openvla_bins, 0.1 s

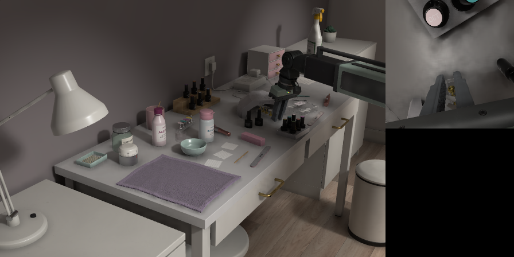R 339 -46 1956, -13 82 56, -84 20 -50, 16. Camera 709, 0 -93 -38

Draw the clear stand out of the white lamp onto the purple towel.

133 129 126 128 115 123 24
